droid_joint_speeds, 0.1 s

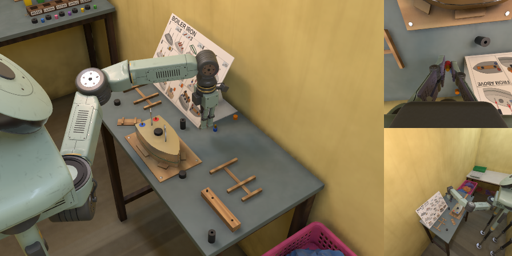R joints -60 109 88 85 72 94 -20, 766 151 82, 1 1 -100, 10 100 1, 13. Torso joints 604. Base. Camera 122 -726 1023, 41 62 -67, 83 -55 0

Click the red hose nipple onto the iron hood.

[-0.80, 0.15, -0.30, 0.56, -0.20, -0.01, -0.39, 0.93, 0.000, 0.000, 0.000, 0.00]
